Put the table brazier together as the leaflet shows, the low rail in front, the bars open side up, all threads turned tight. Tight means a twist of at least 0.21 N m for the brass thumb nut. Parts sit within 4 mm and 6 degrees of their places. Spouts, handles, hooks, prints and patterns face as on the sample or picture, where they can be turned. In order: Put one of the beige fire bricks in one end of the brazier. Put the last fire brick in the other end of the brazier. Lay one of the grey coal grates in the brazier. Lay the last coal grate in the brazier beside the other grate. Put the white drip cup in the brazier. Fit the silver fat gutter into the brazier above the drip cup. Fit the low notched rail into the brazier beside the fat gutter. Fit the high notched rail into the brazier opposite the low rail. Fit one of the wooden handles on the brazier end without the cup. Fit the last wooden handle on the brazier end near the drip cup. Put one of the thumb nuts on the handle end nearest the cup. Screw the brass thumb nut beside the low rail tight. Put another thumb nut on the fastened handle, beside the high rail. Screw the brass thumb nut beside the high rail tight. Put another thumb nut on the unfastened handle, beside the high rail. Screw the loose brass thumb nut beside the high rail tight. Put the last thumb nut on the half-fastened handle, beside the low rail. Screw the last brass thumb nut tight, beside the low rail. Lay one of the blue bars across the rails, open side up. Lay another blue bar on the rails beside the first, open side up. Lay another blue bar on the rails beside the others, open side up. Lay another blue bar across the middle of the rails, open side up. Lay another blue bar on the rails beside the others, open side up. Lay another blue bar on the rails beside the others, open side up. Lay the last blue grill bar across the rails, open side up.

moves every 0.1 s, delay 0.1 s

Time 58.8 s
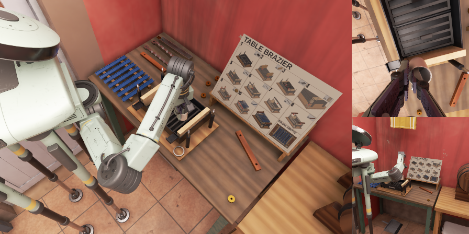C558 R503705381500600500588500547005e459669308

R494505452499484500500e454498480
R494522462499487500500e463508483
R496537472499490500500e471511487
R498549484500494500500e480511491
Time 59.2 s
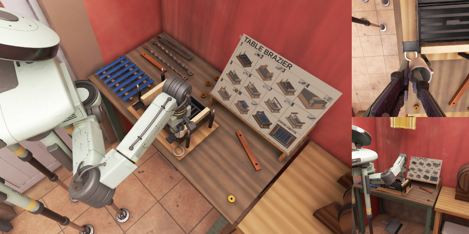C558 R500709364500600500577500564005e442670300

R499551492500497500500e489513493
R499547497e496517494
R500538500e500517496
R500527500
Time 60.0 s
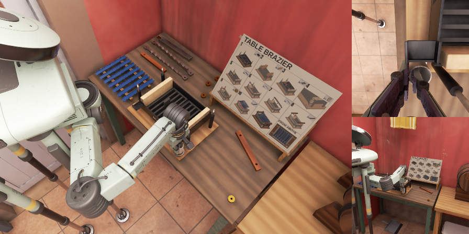C558 R500736360500600500574500567005e436680296

R500500500
R500501500
R500507500
R500512500
R500514500
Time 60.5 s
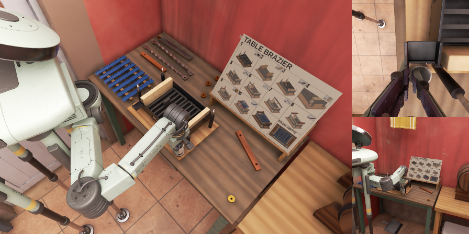C558 R500738360500600500574500567005e437681296

R500511500
R500506500
R500502500
hold
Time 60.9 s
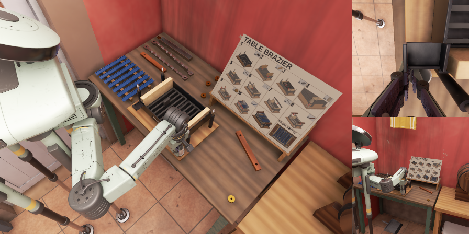C558 R500741360500600500574500567005e437683295

hold
R500501500500500500510
R500501500500500500506
hold
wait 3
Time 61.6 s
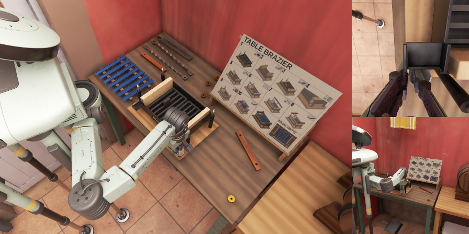C558 R500742360500600500574500567012e437684295

R500492500e499492501
R500480500e499488502
R500464500e498482503
R500452500e498477505
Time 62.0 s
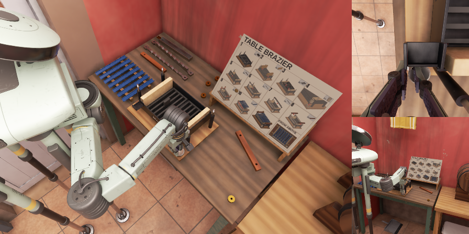C558 R500738360500600500574500567012e436681295

R500447502500500500536e500474507
R500447506e503474508
R500455516e510474511
R499470530e520476515
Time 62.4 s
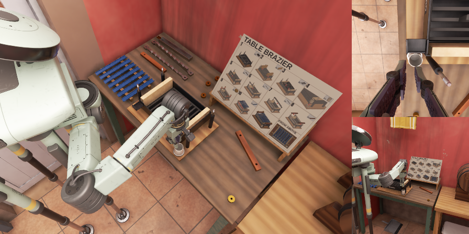C558 R500720361501600500574499567016e436671298

R499484544e529478519
R499493554e538483522
R499498557500499500500e548495524
R499500560
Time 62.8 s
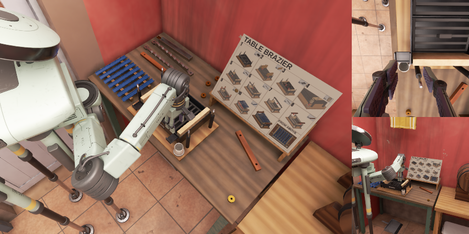C558 R500709377500600500574500567048e447662305

R499501559e550500532
R499501559501499500500e550502537
R499500560e547500541
R499500558e545503544
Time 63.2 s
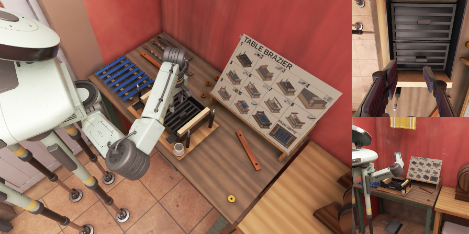C558 R499709402500600500573500568048e468662318

R499500558e541502548
R499501558501499500500
R499500559e534504554
R498500560e531506558
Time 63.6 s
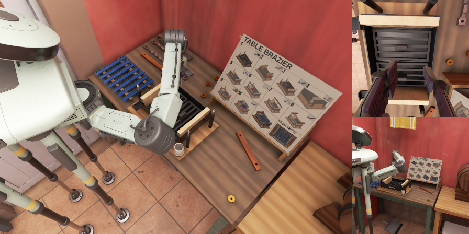C558 R499709425500600500573500569048e485661337

R499500560e523501557
R499500560500499500500e515494556
R499502558e511495556
R499507557e509500554
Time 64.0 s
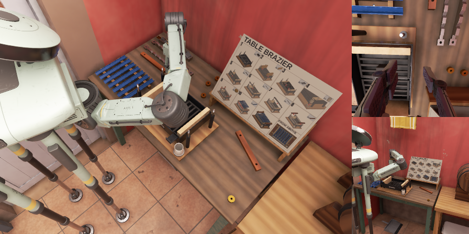C558 R499709450500600499572501570048e496662361

R500513556e507505552
R500518557501499499500e504507553
R500521556e502511552
R500521554e499513551
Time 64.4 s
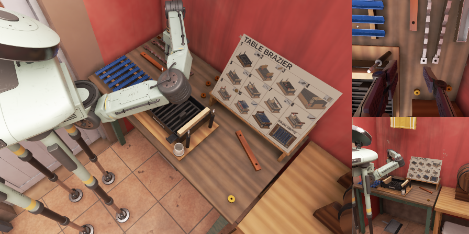C558 R498713473499600499571501570048e499663384

R500522555e496514551
R500522554501499500500e493516551
R500522555e489516552
R500522554e485517551
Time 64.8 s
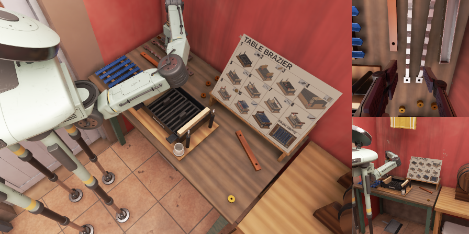C558 R498722496499600499571501571048e497668407

R500521555e480518552
R501522554501499499500e475519553
R501522551
R501522545
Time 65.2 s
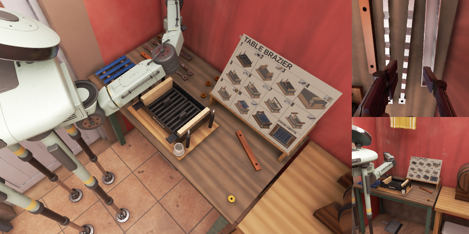C558 R498731518499600499570501571048e489676429

R501521532
R502520516
R503515506
R503508501
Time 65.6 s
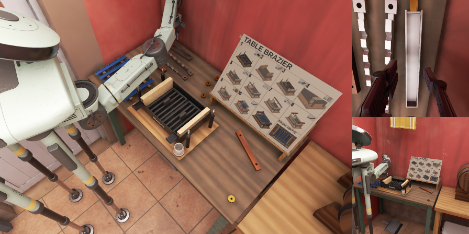C558 R497739532499600499570501572048e479683444

hold
hold
hold
R501504500
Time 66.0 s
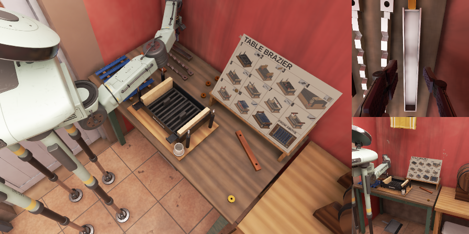C558 R498741532500600500570500572048e480685444

R501508500
R501511500
R501512500500501500500
R501514500
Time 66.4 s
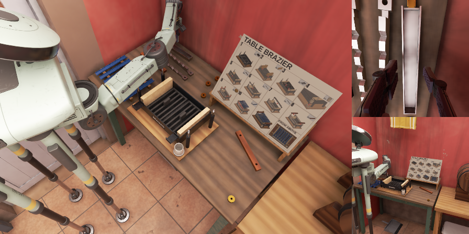C558 R498744532500600500570500572048e480686444

R501516500
R500514500e501503499
R500511500
hold
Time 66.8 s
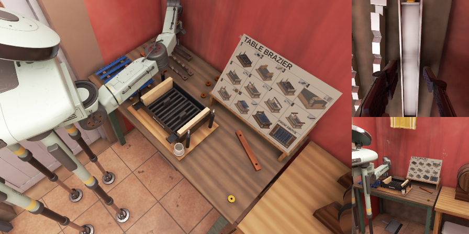C558 R499750532500600500570500571048e481689444

hold
hold
R500500499500500500478
hold
hold
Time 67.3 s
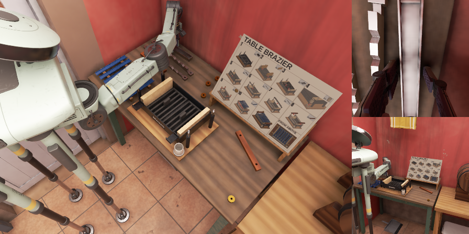C558 R499751532500600500570500571048e481689444

hold
hold
hold
hold
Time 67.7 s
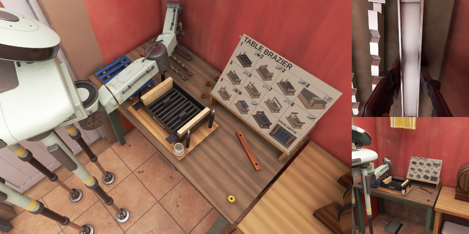C558 R499751532500600500570500571034e481689444

hold
R500500501500500500490
hold
R500500500
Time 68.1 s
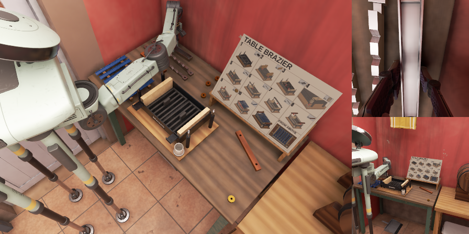C558 R499751532500600500570500571033e481689444

hold
hold
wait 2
R500490500
R500479499
